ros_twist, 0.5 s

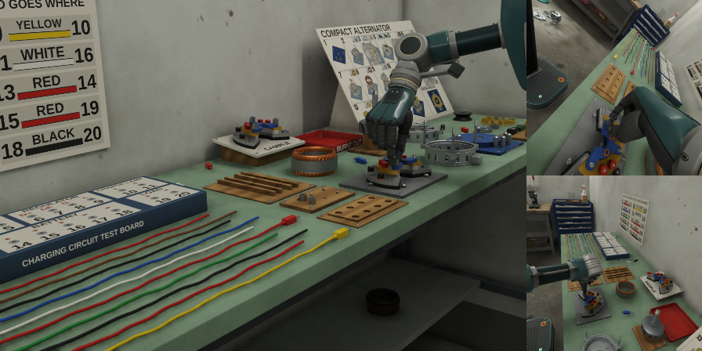R 465 -267 56, -1 -1 -100, -4 100 -1, 1, tips 14 34 124, 16 57 126, 7 43 67, -10 40 59, -21 40 54. Base. Camera -178 815 368, 66 -71 -27, -74 -67 -4

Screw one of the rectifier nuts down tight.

twist: {linear: {x: -0.001, y: -0.002, z: 0.000}, angular: {x: -0.03, y: 0.00, z: -1.54}}
gripper: {position: 0.000}
thumb: {thumb_x: 0.000, thumb_y: 0.000, thumb_z: 0.000}
index: {index_x: 0.000, index_y: 0.000, index_z: 0.000}
middle: {middle_x: 0.000, middle_y: 0.002, middle_z: -0.004}
ring: {ring_x: 0.000, ring_y: 0.002, ring_z: -0.004}
little: {little_x: -0.001, little_y: 0.002, little_z: -0.002}
cmd_vel: {linear: {x: 0.000, y: 0.000}, angular: {z: 0.000}}
